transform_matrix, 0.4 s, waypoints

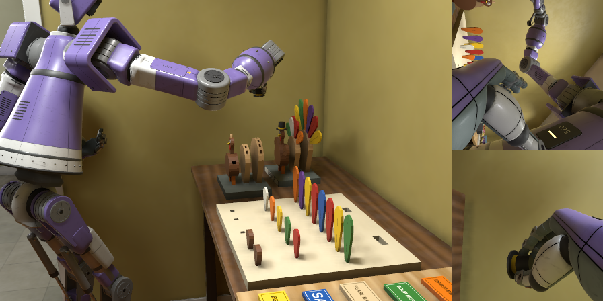R 573 -375 343, 70 9 -71, -3 99 10, 19, tips 16 29 124, 24 63 126, 7 63 125, -10 43 56. L 104 34 236, -57 -44 70, -57 82 5, 96, tips 15 12 123, 21 -106 124, 4 -106 125, -13 -107 122. Base. Camera -870 -1258 583, 78 56 -27, 58 -82 -3
right matrix: -0.712 -0.025 0.702 0.573 0.053 0.995 0.090 -0.375 -0.701 0.101 -0.706 0.343; gripper: 0.019; thumb: 0.016 0.029 0.124; index: 0.024 0.063 0.126; middle: 0.007 0.063 0.125; ring: -0.010 0.043 0.056
left matrix: 0.589 -0.574 -0.569 0.104 0.373 0.818 -0.438 0.034 0.716 0.046 0.696 0.236; gripper: 0.096; thumb: 0.015 0.012 0.123; index: 0.021 -0.106 0.124; middle: 0.004 -0.106 0.125; ring: -0.013 -0.107 0.122
base: 0.000 0.000 0.000

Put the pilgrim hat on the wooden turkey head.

right matrix: -0.711 -0.038 0.702 0.557 0.045 0.994 0.099 -0.342 -0.702 0.102 -0.705 0.303; gripper: 0.005; thumb: 0.017 0.040 0.122; index: 0.022 0.055 0.123; middle: 0.007 0.060 0.124; ring: -0.010 0.042 0.056
left matrix: 0.587 -0.566 -0.578 0.104 0.371 0.823 -0.430 0.034 0.719 0.038 0.694 0.236
base: 0.001 0.000 0.000
